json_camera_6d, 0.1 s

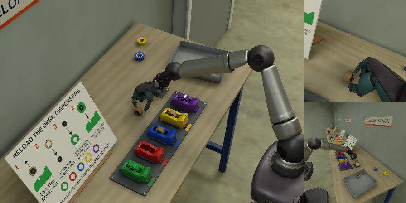R -49 22 1948, -16 87 47, -87 -35 34, 20, tips 15 23 125, 15 71 125, 6 44 74, -10 40 66, -21 39 60. Base. Camera 1440, 0 -70 -72
{"arm": {"position": [-0.049, 0.022, 1.948], "rotation": [-0.462, 0.354, -0.813, -0.872, -0.350, 0.343], "gripper": 0.020, "thumb": [0.015, 0.023, 0.125], "index": [0.015, 0.071, 0.125], "middle": [0.006, 0.044, 0.074], "ring": [-0.010, 0.040, 0.066], "little": [-0.021, 0.039, 0.060]}, "base": [0.000, 0.000, 0.000]}

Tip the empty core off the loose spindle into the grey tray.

{"arm": {"position": [-0.050, 0.027, 1.954], "rotation": [-0.462, 0.350, -0.815, -0.872, -0.350, 0.343], "gripper": 0.019, "thumb": [0.015, 0.023, 0.125], "index": [0.015, 0.071, 0.125], "middle": [0.006, 0.044, 0.074], "ring": [-0.010, 0.040, 0.065], "little": [-0.021, 0.039, 0.060]}, "base": [0.000, 0.000, 0.000]}
